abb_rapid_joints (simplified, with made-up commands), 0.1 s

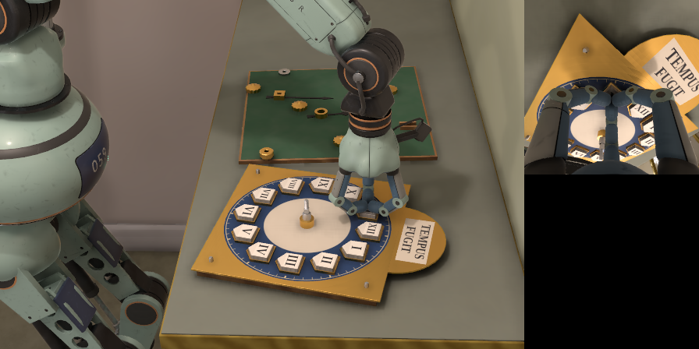R joints 16 47 78 3 48 69, 561 -167 21, 0 0 -100, 5 -100 0, 3, tips 0 -10 128, 8 5 128, -8 5 128. Torso joints 288. Base. Camera 597 -1147 781, -16 80 -57, 99 16 -5
MoveAbsJ [16.1,47.4,77.6,2.7,48.2,69.3], v10, fine, tool0;
g_MoveTo 3.0;
Set_thumb [0.0,-10.0,127.7];
Set_index [7.7,5.3,127.6];
Set_middle [-8.0,4.5,127.5];
Set_torso [287.7];
Set_base [0.0,0.0,0.0];

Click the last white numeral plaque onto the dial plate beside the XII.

MoveAbsJ [16.0,49.5,76.6,2.7,47.8,69.4], v100, fine, tool0;
g_MoveTo 0.0;
Set_thumb [0.0,-5.8,127.8];
Set_index [2.2,1.2,125.8];
Set_middle [-1.8,0.8,125.7];
Set_torso [286.7];
Set_base [0.0,0.1,0.0];
